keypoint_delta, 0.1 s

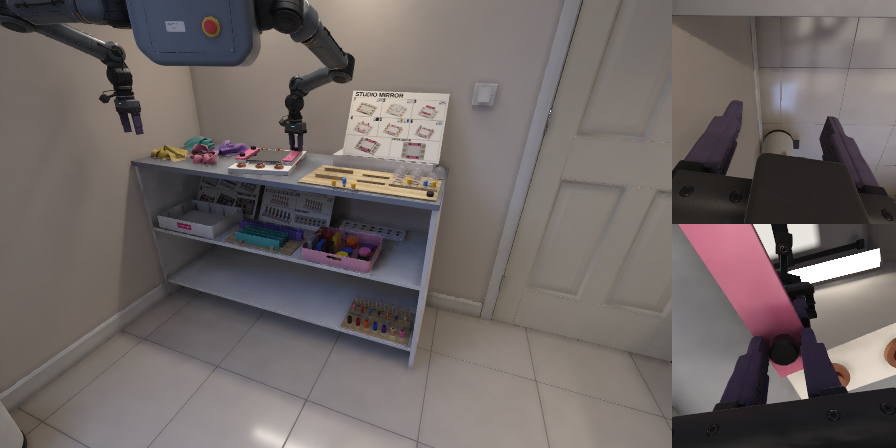R -189 356 1575, 0 100 0, -91 0 41, 33. L -851 248 1394, 0 100 0, 86 0 -52, 76. Base. Camera 1239, 0 44 90, 100 -1 0

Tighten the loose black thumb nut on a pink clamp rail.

R500499500508501501492501500 L500500500 B500500500
